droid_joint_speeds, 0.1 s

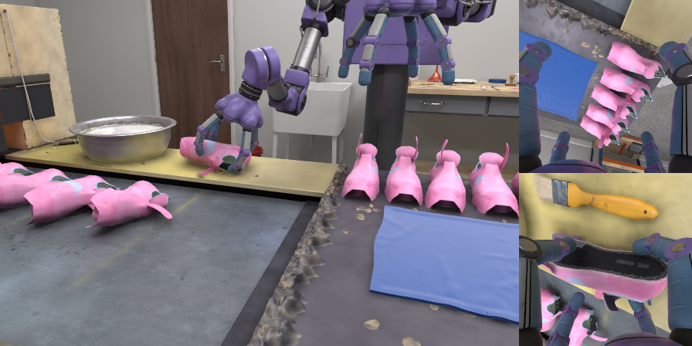R joints 23 12 91 41 -143 -3, 598 -457 42, 3 -44 -90, 67 68 -31, 121, tips 0 -70 179, 67 0 179, 0 71 179, -66 0 179. L joints 78 -23 32 53 -145 141, 737 -32 278, 0 0 -100, -46 -89 0, 195, tips 0 110 179, 110 0 179, 0 -110 179, -110 0 179. Camera 1588 -81 338, -92 -25 -32, -26 97 0

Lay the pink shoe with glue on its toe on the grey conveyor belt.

[0.00, 0.00, 0.00, 0.00, 0.00, 0.00, 0.40, 0.000, 0.012, 0.000, 0.041, 0.000, -0.009, 0.000, 0.000, 0.000, 0.014, 0.000, 0.000, 0.00, 0.00, 0.00, 0.00, 0.00, 0.00, 0.00, 0.000, 0.000, 0.000, 0.000, 0.000, 0.000, 0.000, 0.000, 0.000, 0.000, 0.000, 0.000]
